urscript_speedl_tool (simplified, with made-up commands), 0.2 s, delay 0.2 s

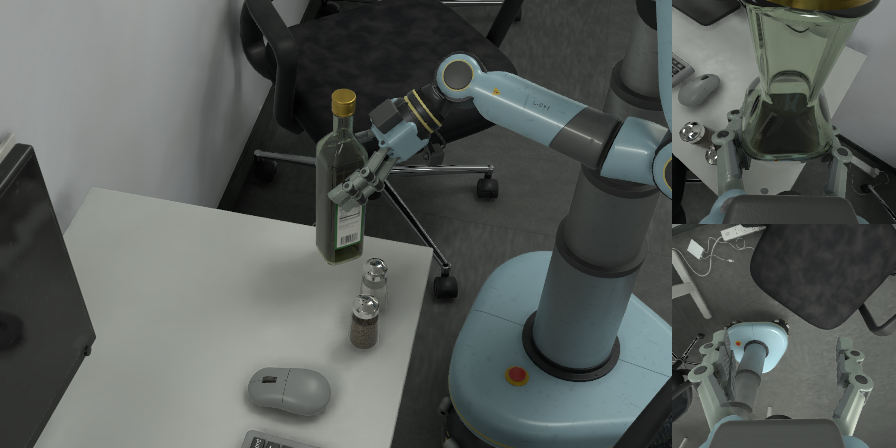R 143 911 1688, 0 100 0, 41 0 91, 104. L 15 958 1023, -76 58 -28, -35 -1 94, 62. Camera 1870, 2 71 70, 100 -2 0

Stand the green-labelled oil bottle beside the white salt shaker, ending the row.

right: speedl(in_tool([0.000, 0.000, 0.000, 0.00, 0.00, 0.00]), a=5)
right: rq_move(0)
left: speedl(in_tool([-0.051, -0.065, -0.074, -0.10, -0.02, 0.06]), a=5)
left: rq_move(136)
